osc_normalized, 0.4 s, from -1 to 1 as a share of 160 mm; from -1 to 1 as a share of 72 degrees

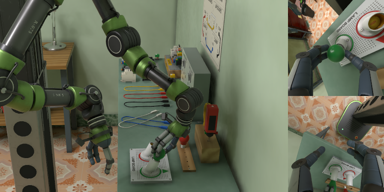R 162 -244 115, 0 0 -100, -57 82 0, 56, tips 0 -37 145, 12 36 146, -12 36 147. L 373 -147 95, -60 -20 -77, 52 64 -57, 36, tips 0 28 145, 12 -25 146, -12 -25 146. Base. Camera 226 -1395 906, 6 91 -42, 100 -6 1

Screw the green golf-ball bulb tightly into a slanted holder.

[0.000, 0.000, 0.000, 0.000, 0.000, 0.000, 0.11, 0.000, 0.000, 0.000, 0.000, 0.000, 0.000, 0.000, 0.000, 0.000, 0.002, 0.000, 0.002, -0.231, 0.006, -0.527, 0.68, 0.000, 0.000, 0.000, 0.000, 0.000, 0.000, 0.000, 0.000, 0.000, 0.000, 0.000, 0.000]
